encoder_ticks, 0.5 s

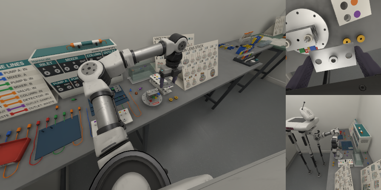R joints -17 107 78 99 71 99 -94, 640 -281 145, -1 0 -100, 15 -99 0, 75. Torso joints 612. Base. Camera 248 -21 505, 67 -18 -72, -26 -96 0
1851,3262,2936,3177,2857,3172,981,75,612,0,0,2048

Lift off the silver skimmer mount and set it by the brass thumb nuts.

1954,3212,3025,3161,2924,3099,922,65,612,0,0,2048
